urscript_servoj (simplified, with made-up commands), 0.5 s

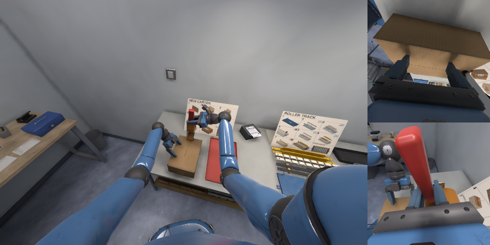R joints 13 26 86 60 -85 109, 670 -149 306, 45 79 -42, 89 -44 14, 26. L joints -16 39 51 32 -95 -99, 577 -46 128, -24 -47 -85, 89 -45 0, 94. Torso joints 774. Base. Camera 110 -11 881, 69 -12 -72, -17 -99 0
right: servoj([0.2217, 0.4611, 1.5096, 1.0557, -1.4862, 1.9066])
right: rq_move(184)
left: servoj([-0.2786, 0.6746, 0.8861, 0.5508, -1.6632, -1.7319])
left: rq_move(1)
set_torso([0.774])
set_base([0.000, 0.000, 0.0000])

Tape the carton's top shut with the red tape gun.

right: servoj([0.2201, 0.4676, 1.4838, 1.0569, -1.4765, 1.8914])
right: rq_move(255)
left: servoj([-0.2731, 0.7114, 0.7596, 0.5455, -1.5893, -1.7829])
set_base([0.000, 0.000, 0.0001])
